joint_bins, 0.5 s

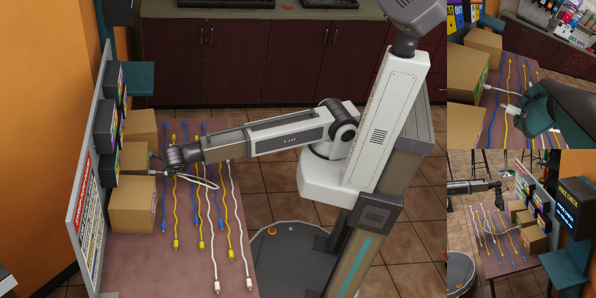R joints -31 82 134 -34 -93 130, 626 211 925, 23 4 -97, -5 -100 -5, 11, tips 15 36 121, 24 63 123, 6 61 122, -8 28 65, -17 31 57. Torso joints 707. Base. Camera 164 1272 2095, 17 -73 -66, -96 -29 6

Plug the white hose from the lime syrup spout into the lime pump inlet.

117 144 175 126 139 80 0 128 128 128 128 128 128 128 128 128 128 128 128 128 128 128 128 128 128 128
